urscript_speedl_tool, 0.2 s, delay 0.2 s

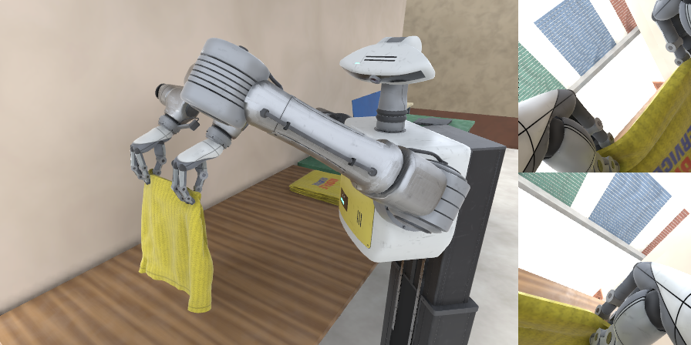R -319 350 872, -11 99 -7, -83 -13 -55, 3, tips 16 34 135, 26 54 136, 2 53 136, -11 49 130. L -182 351 749, -12 99 -7, 82 14 55, 5, tips 16 -34 135, 26 -54 136, 6 -56 135, -11 -53 132. Base. Camera 741, -1 36 93, 100 2 0

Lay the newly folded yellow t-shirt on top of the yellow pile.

speedl(in_tool([0.039, -0.082, -0.012, 0.03, -0.01, 0.26]), a=5) # right
rq_move(255) # right
set_thumb([0.000, 0.000, 0.000]) # right
set_index([0.000, 0.000, 0.000]) # right
set_middle([0.000, 0.000, 0.000]) # right
set_ring([0.000, 0.000, 0.000]) # right
speedl(in_tool([-0.054, 0.032, -0.008, -0.03, 0.04, 0.27]), a=5) # left
rq_move(255) # left
set_thumb([0.000, 0.000, 0.000]) # left
set_index([0.000, 0.000, 0.000]) # left
set_middle([0.000, 0.000, 0.000]) # left
set_ring([0.000, 0.000, 0.000]) # left
set_base([0.000, 0.000, 0.00])
